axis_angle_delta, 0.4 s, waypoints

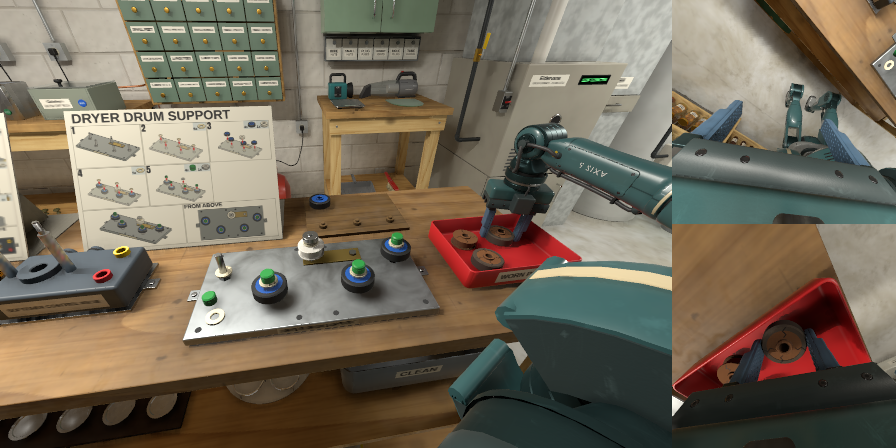R 268 -644 24, 0 0 -100, -76 -65 0, 57. L 309 271 302, 0 1 -100, 0 -100 -1, 110. Base. Head -37 34. Camera 100 -53 382, 66 -49 -56, -60 -80 0

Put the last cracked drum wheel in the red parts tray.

right position: 0.0 0.0 -0.1; gripper: 6.8
left position: 0.0 0.0 0.0
base: 0.0 0.0 0.0
head: 0.1 0.0
